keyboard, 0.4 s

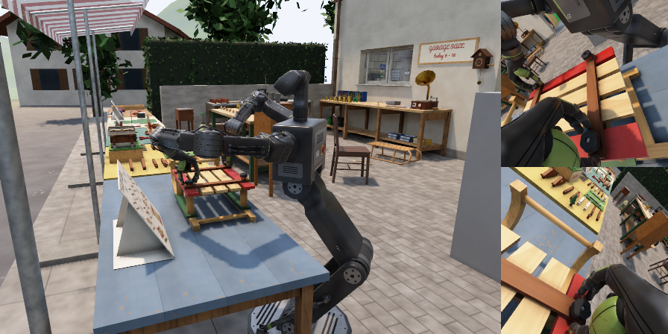R -123 416 1682, 0 100 0, -30 0 95, 41, tips 15 19 124, 24 75 126, 6 74 125, -10 41 62, -22 39 56. L -257 413 1363, 0 100 1, -75 1 -67, 40, tips 16 -19 125, 24 -74 125, 6 -74 125, -10 -41 63, -22 -40 56. Base. Camera 592, 0 25 97, 100 0 0

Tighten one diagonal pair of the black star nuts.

R> r1 q45 x2 index 0 -1 0 ring 0 0 3 little 0 0 2 L> d2 s1 k1 q45 l1 x1 ring 0 0 2 little 0 0 1
